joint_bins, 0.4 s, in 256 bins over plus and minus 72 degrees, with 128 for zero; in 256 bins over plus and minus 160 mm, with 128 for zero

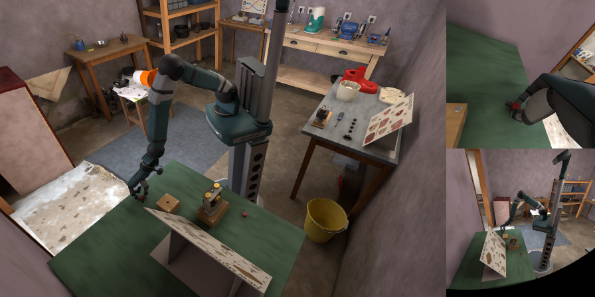R joints -18 49 115 -24 24, 569 193 17, 1 26 -97, 100 -2 0, 5, tips 15 32 124, 16 59 126, 7 44 74. Torso joints 709. Base. Camera 508 912 883, -33 -67 -67, -91 42 2

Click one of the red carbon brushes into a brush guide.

128 128 128 128 128 0 128 131 127 129 125 127 128 128 125 128 128 128 128
